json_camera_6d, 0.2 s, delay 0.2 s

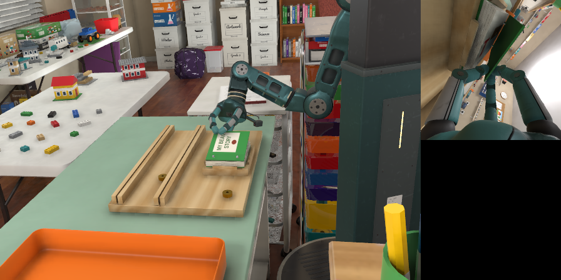R 28 -25 1292, -36 58 -73, -17 -81 -56, 2, tips 0 -13 153, 6 4 152, -7 4 152. Base. Camera 1340, -8 -92 -39
{"arm": {"position": [0.028, -0.025, 1.292], "rotation": [0.919, 0.076, -0.386, -0.169, -0.810, -0.562], "gripper": 0.002, "thumb": [0.000, -0.013, 0.153], "index": [0.006, 0.004, 0.152], "middle": [-0.007, 0.004, 0.152]}, "base": [0.000, 0.000, 0.000]}

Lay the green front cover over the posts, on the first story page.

{"arm": {"position": [0.031, -0.024, 1.305], "rotation": [0.920, 0.080, -0.384, -0.178, -0.788, -0.590], "gripper": 0.008, "thumb": [0.000, -0.016, 0.152], "index": [0.009, 0.005, 0.151], "middle": [-0.010, 0.006, 0.152]}, "base": [0.000, 0.000, -0.001]}
